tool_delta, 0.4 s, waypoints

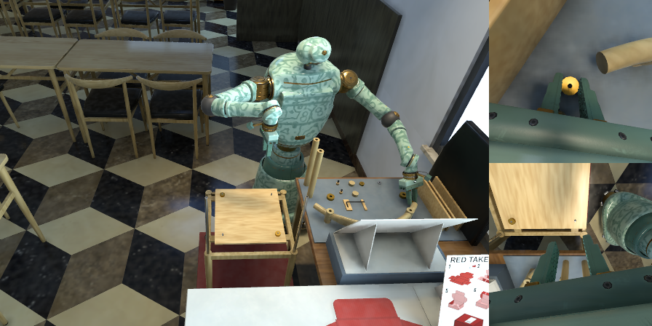R 147 950 1216, 0 100 -2, -27 1 96, 36. L 885 1193 1167, 21 86 -46, -91 0 -41, 23. Base. Camera 1976, 3 65 76, 100 -5 0

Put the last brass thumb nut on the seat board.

R407539519501502422502 L510500483500500500477 B500500500
